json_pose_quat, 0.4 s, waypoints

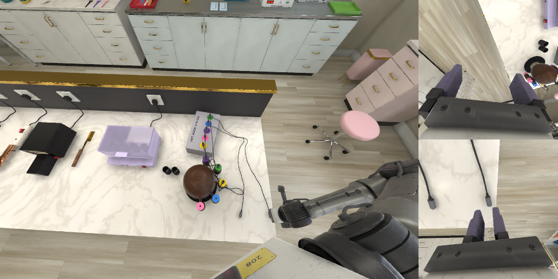R 54 -295 81, -5 2 -100, -34 -94 0, 20. L 300 470 480, 0 0 -100, 42 -91 0, 94. Base. Head -26 64. Camera 216 -27 821, 40 -19 -90, -44 -90 0
{"right": {"position": [0.054, -0.295, 0.081], "rotation": [0.005, -0.985, 0.171, 0.025], "gripper": 0.020}, "left": {"position": [0.300, 0.470, 0.480], "rotation": [0.000, 0.976, 0.217, 0.001], "gripper": 0.094}, "base": [0.000, 0.000, 0.000], "head": [-0.452, 1.116]}

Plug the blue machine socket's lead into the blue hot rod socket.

{"right": {"position": [0.062, -0.298, 0.013]}}
